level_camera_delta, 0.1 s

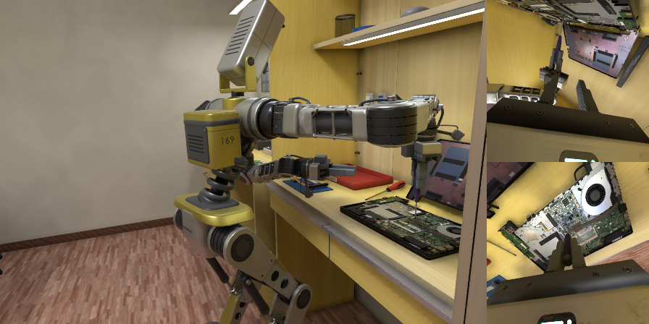R 468 273 838, 0 100 0, -3 0 -100, 13. L 322 259 952, 90 0 -43, 43 0 90, 36. Base. Camera 399, -1 22 98, 100 5 0

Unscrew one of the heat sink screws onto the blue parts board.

R500504500500440500487 L501500500
